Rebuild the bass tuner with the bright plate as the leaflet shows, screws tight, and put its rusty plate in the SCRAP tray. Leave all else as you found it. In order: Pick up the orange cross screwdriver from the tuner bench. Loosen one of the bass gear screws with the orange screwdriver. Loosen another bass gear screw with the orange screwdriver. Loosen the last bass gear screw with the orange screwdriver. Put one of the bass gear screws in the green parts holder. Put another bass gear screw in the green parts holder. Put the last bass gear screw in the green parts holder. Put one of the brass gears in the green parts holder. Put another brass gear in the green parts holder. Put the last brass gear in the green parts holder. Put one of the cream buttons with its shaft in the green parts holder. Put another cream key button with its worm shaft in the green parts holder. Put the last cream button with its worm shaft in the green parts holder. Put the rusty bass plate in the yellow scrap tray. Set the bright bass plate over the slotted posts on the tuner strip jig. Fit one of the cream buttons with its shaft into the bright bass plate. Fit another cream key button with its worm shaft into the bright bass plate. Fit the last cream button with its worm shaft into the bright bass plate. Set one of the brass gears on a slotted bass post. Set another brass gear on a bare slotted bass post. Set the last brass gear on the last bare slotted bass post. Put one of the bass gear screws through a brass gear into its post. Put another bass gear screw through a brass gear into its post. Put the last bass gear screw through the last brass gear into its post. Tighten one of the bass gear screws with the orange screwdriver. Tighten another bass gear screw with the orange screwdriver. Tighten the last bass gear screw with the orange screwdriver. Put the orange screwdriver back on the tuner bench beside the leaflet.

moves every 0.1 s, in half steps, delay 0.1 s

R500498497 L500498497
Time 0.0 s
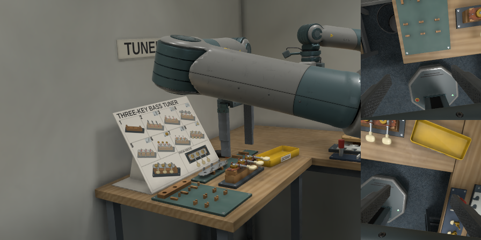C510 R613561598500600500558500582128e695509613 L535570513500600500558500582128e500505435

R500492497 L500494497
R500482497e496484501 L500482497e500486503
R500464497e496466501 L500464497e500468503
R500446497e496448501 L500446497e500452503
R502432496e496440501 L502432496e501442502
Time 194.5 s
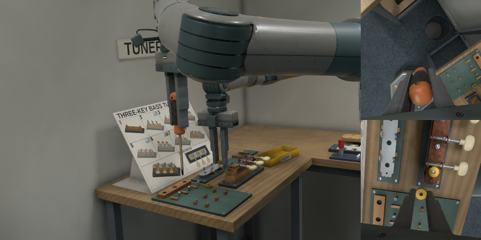C510 R524595561502600500581499442023e582525628 L496544478501600500456500590033e513497397

R406574414
R426576432501500504500
R454568459
R478556479
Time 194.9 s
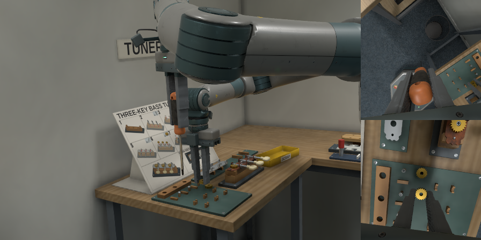C510 R509607548502600500581499442023e570531609 L496543478501600500456500590033e513497397

R494536495
hold
hold
hold
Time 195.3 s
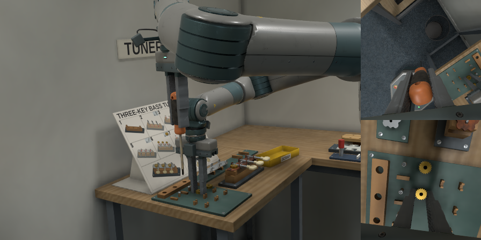C510 R507613546500600500581500442023e568535604 L497543478501600500456500590033e513496397

hold
R503498500500500500511
hold
hold
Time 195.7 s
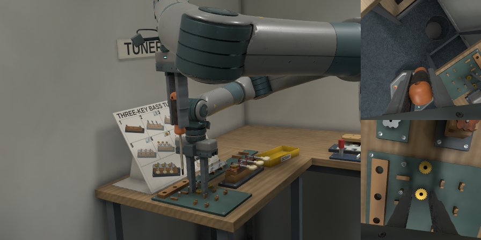C510 R507613546500600500581500442034e568535604 L496543478501600500456500590033e513497397

hold
R503496500
R503488500
R504474502
R514456510
R526440521
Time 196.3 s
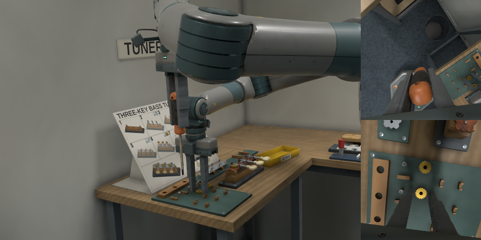C510 R507611546500600500581500442034e568534605 L496543478501600500456500590033e513497397

R552430539
R578428560
R601436576
R613444585
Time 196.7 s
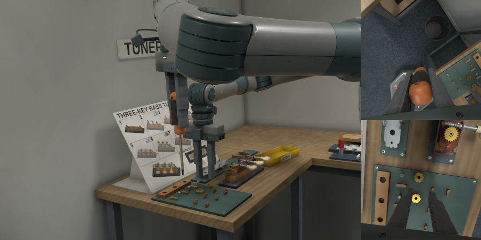C510 R515600552499600500581501442034e572529613 L496543478501600500456500590033e513497397

R613462585
R605480578
R584496561
R561506545
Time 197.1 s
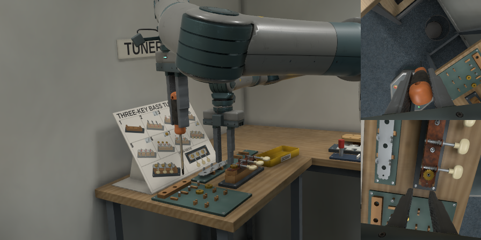C510 R532595565499600500581501442034e584525631 L497543478501600500456500590033e513497397

R535506526
R519504513
hold
hold
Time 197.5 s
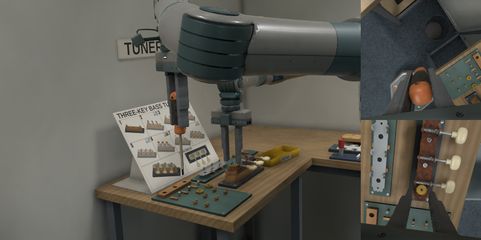C510 R538595570500600500581500442034e590526637 L496543478501600500456500590033e513497397

hold
R503512500
R503524500
R503530500
R503524500
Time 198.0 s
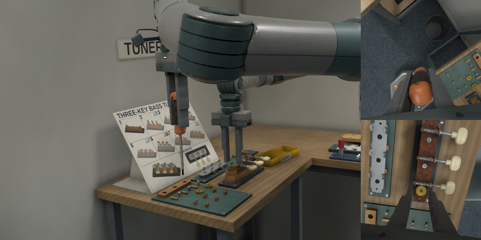C510 R538597570500600500581500442034e591527637 L496543478501600500456500590033e513497397

R503516500
R503510500
hold
hold
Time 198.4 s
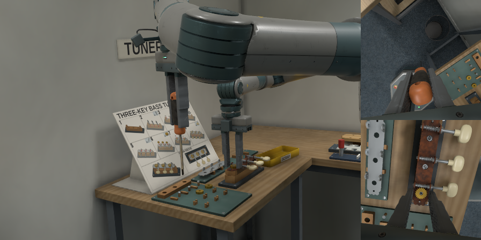C510 R538601570500600500581500442034e591529636 L496543478501600500456500590033e513497397

hold
R503498500500500500466
hold
hold
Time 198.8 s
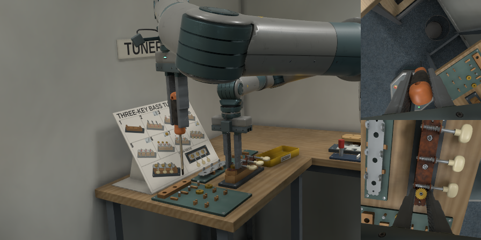C510 R538601570500600500581500442023e591529636 L496543478501600500456500590033e513497397

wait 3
R503488500
R500476497
R485462486e480476489
R466456468e459470470
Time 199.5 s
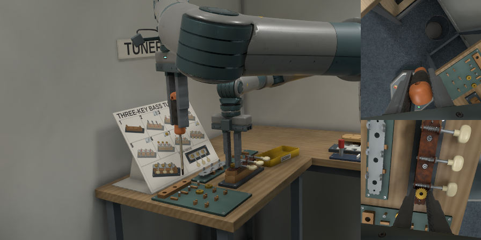C510 R538599570500600500581500442023e591528636 L496543478501600500456500590033e513497397

R433466439
R408488413
R389514397
R381536393
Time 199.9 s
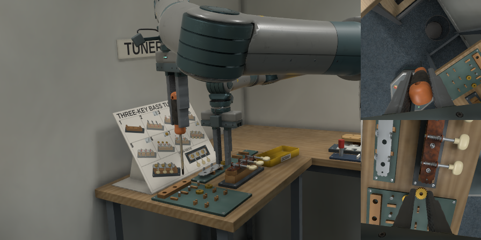C510 R527595560501600500581499442023e582525628 L497543478501600500456500590033e513496397

R381550393
R386556396
R403558409
R421556426
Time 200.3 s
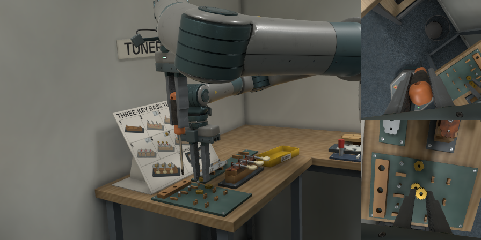C510 R508603542502600500581498442023e567528606 L496543478501600500456500590033e513496397

R451552454
R474546477
R494532495
hold
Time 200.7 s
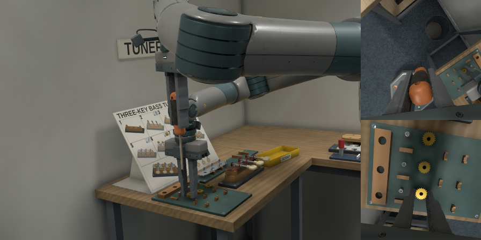C510 R499611534501600500581499442023e562532591 L496543478501600500456500590033e513496397

hold
R503500500
hold
hold
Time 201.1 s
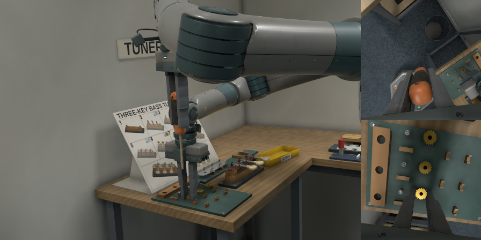C510 R499613535500600500581500442023e562534591 L496543478501600500456500590033e513496397

R503498500500500500511
hold
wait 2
R503492500
R503482500
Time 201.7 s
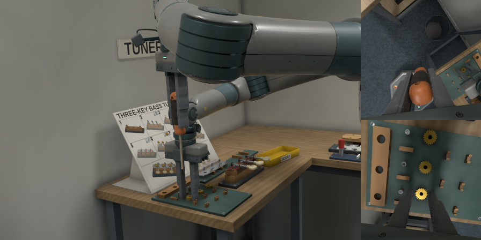C510 R499613535500600500581500442034e562534590 L496543478501600500456500590033e513496397

R512464506498496501500
R524446517500488500500
R552438537500464500488
R584438558500430500500
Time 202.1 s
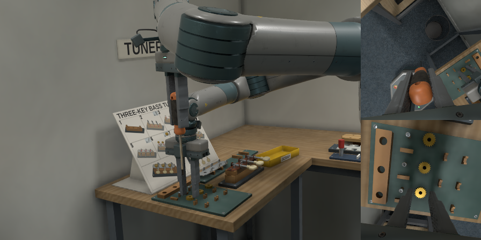C510 R500609535500600500583500444034e563531593 L496544478501600500456500590033e513496397

R614444576500400500500
R631446589499380498500
R640452593499372498500
R642462596500368497500
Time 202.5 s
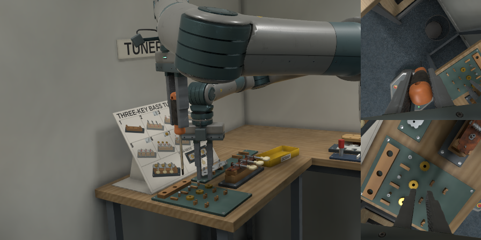C510 R515599546499600500599501486022e570525611 L496543478501600500456500590033e513496397

R643476593500372497500
R636488590500378497500
R617500577499396496500
R590508559499422496500
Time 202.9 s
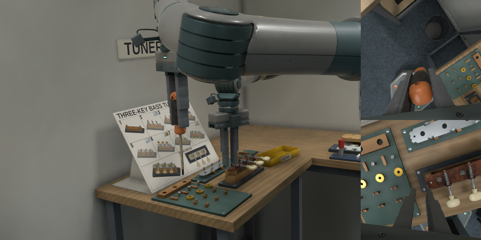C510 R537594561498600500584501554022e584520632 L497543478501600500456500590033e513496397

R558510538500450497500
R533508519500474497500
hold
hold
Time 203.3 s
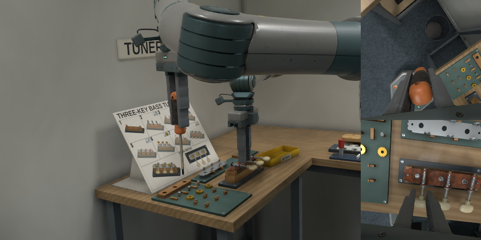C510 R548596568499600500560501580022e593519640 L497543478501600500456500590033e513496397

hold
hold
R501510502
R501522502
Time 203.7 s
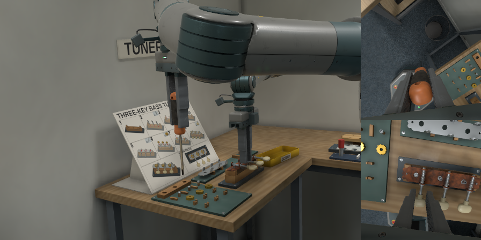C510 R549596569500600500558500581022e593519640 L496543478501600500456500590033e513496397

R501528502
R503526500
R503518500
hold
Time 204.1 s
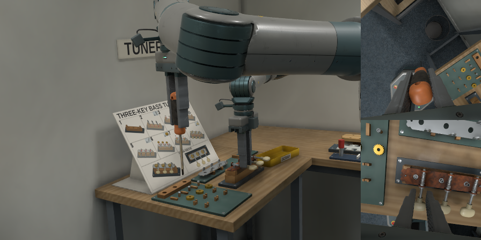C510 R548600569500600500558500581022e593521640 L496543478501600500456500590033e513496397

R503504500
hold
R503500500500498500478
hold
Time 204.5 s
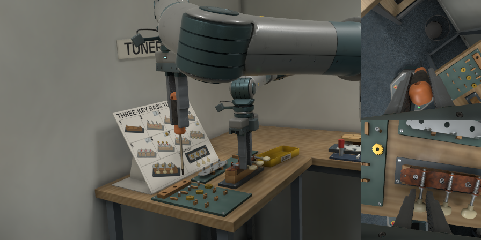C510 R549601569500600500558500581017e593522640 L496543478501600500456500590033e513496397

hold
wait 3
R511498492
R523498484
R533498477
